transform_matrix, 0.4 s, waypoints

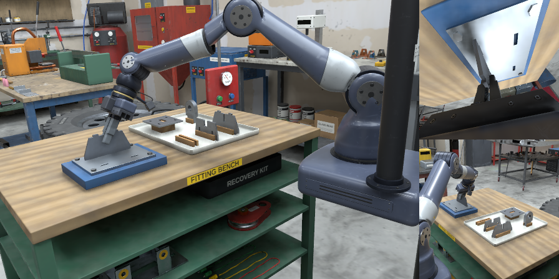R 613 437 81, 6 53 -85, -99 12 1, 6. Base. Camera -311 961 393, 67 -68 -31, -72 -69 -5
matrix: -0.103 -0.993 0.058 0.613 -0.840 0.118 0.530 0.437 -0.533 0.006 -0.846 0.081; gripper: 0.006
base: 0.000 0.000 0.000

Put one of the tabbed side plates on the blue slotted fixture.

matrix: -0.102 -0.993 0.060 0.612 -0.840 0.118 0.529 0.436 -0.533 0.004 -0.846 0.080; gripper: 0.030
